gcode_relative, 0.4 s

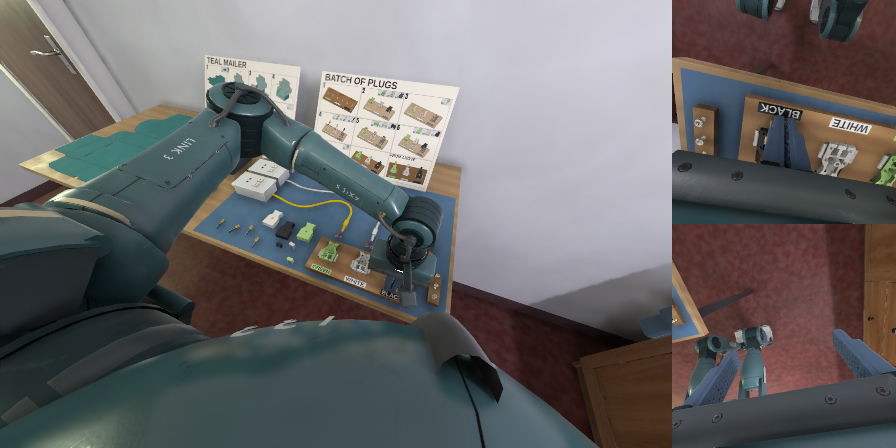R 329 -350 201, 0 0 -100, 0 -100 0, 110. L 352 6 28, 0 0 -100, 0 100 0, 3. Base. Head 23 49. Camera 101 30 483, 61 26 -75, 39 -92 0

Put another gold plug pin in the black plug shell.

T2 G91 G1 X0.1 Y13.3 Z20.2 A0.0 B0.0 C0.0 S6.3
